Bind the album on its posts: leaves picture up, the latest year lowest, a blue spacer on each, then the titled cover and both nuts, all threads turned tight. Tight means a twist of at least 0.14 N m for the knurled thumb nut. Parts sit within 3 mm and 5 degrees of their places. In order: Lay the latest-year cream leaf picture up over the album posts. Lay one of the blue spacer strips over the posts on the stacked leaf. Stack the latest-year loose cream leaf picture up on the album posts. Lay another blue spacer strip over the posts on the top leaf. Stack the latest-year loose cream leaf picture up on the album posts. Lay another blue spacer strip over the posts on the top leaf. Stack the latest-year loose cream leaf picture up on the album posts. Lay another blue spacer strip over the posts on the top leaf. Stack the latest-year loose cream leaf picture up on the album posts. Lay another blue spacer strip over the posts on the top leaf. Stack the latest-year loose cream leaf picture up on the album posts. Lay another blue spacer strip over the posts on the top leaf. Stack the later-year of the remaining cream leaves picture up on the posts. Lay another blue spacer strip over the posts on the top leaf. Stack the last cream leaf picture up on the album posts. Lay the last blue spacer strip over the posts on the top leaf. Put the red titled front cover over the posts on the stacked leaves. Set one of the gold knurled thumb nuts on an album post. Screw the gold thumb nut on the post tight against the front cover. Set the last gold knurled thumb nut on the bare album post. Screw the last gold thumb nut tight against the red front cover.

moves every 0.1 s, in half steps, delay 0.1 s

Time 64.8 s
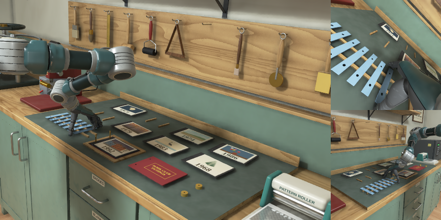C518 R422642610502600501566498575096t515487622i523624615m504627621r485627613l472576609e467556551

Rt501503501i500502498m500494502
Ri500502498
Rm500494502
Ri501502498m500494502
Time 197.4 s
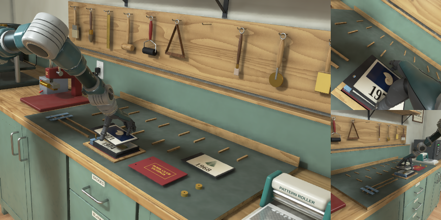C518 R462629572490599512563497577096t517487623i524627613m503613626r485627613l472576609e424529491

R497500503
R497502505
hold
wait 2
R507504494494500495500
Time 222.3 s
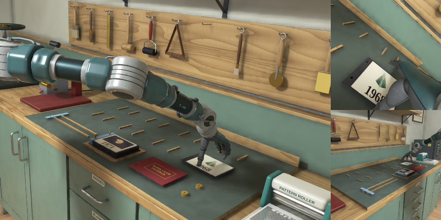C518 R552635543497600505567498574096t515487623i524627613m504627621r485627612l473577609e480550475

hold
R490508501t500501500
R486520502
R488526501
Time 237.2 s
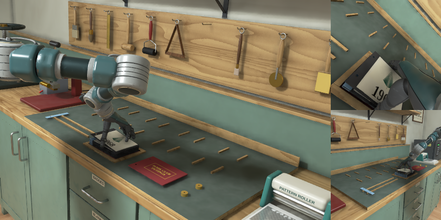C518 R461637572498600495566506575096t511488623i524627613m503614626r485627612l473575610e482551490

R498464499
R498476499
hold
hold
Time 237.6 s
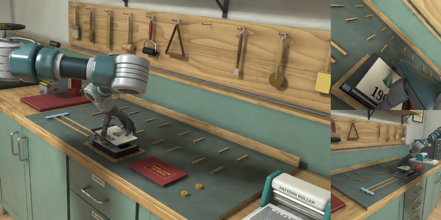C518 R461630572497600495566506575096t512489623i524627613m503613626r485627612l473575610e482550487

hold
R509502493497500497500
R517506487492500494500
R519506486492500494500
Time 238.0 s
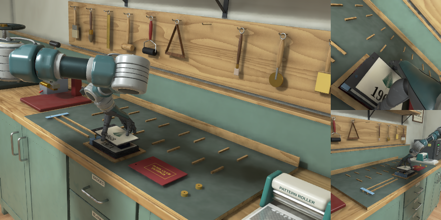C518 R463631572498600493567506574096t512489623i524627613m503613626r485627612l473575610e482550487

R514504490494500495500
R509502493
R503502495498500499500
R501500498
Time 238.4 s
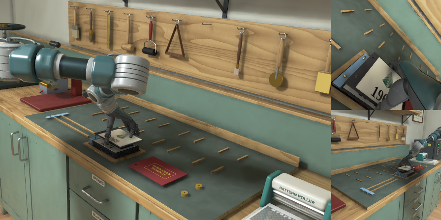C518 R466632570501599489567508574096t512489623i524627613m503613626r485627612l473575610e482551486

hold
hold
hold
R485500504
R474502512
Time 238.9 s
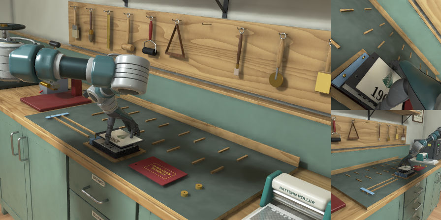C518 R466632570501599489567508574096t512489623i524627613m503613626r485627612l473575610e482551486

R470502513
R478504510
R487506504
R494510500e502496508
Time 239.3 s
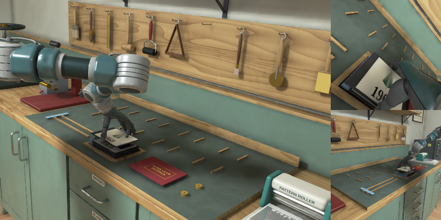C518 R461633572501599489567508574096t512489623i524627613m503613626r485627612l473575610e482551491

R498510499
R498510501
R498516499
R497520497
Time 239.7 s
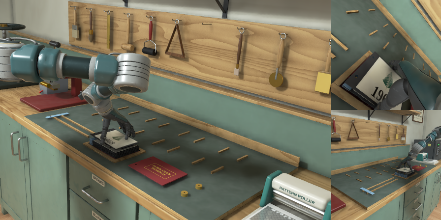C518 R461636573501599489567508574096t512489623i524627613m503613626r485627612l473575610e482551493

R497516497
hold
hold
R498488499
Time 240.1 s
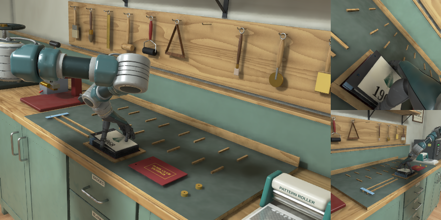C518 R461637572501599489567507574096t511488623i524627613m503614626r485627612l473575610e482551494

R498474499
R498464499
R497464497
R498476499
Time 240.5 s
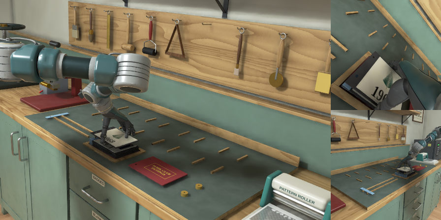C518 R461633572501599489567508574096t511489623i524627613m503613626r485627612l473575610e482551492

hold
hold
hold
R496508495496498499500
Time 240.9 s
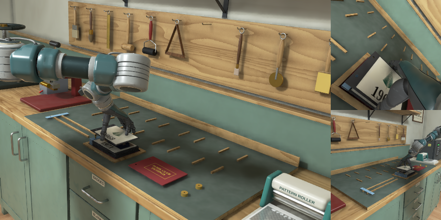C518 R461631572501599489567508574096t511489623i524627613m503613626r485627612l473575610e482550491

R494516493493498498500
R494520495493498498500
R496514499
R498512499
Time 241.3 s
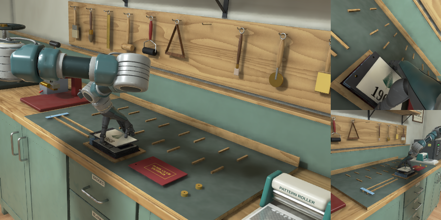C518 R461634572502599485566510575096t511489623i524627613m503613626r485627612l473575610e482551494

R497512497
R497518497
R497522497
R497516497
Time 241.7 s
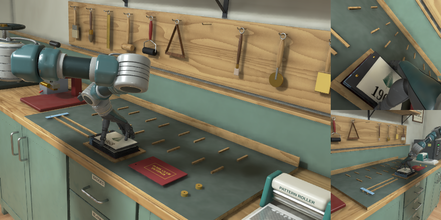C518 R461637572502599485566510575096t511490623i524627613m503615625r485627612l473575610e482551494

hold
hold
R497504497
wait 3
Rt506492498m500506498l500502499
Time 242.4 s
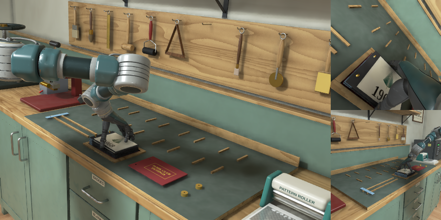C518 R461638572502599485566510575096t511490623i524627613m503615625r485627612l473575610e482552495

Rt505488496
Rt505487495m500506498l500501500
Rt502496498m500506497
Rt500502501m500505498
